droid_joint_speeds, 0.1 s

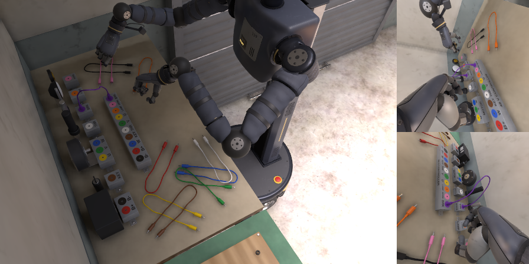R joints 29 40 -7 99 53 -79 -44, 593 -346 147, 30 -24 -92, 63 78 0, 11, tips 17 29 106, 17 66 108, 6 43 74, -10 41 66, -21 39 60. L joints 61 20 -60 112 37 -78 -9, 545 -23 213, 54 17 -82, -29 96 0, 11, tips 17 -28 107, 18 -65 108, 6 -43 74, -10 -40 66, -21 -39 60. Torso joints 757. Base. Camera 736 825 1214, -25 -51 -82, -90 44 0

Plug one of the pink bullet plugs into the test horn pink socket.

[0.06, -0.12, 0.06, -0.19, -0.26, -0.21, 0.84, 0.89, 0.000, 0.000, 0.000, 0.000, 0.000, 0.000, 0.000, 0.000, 0.000, 0.000, 0.000, 0.000, 0.000, 0.000, 0.000, 0.00, 0.00, 0.00, 0.00, 0.00, 0.00, 0.00, 0.89, 0.000, 0.000, 0.000, 0.000, 0.000, 0.000, 0.000, 0.000, 0.000, 0.000, 0.000, 0.000, 0.000, 0.000, 0.000, 0.000, 0.000, 0.000, 0.00]
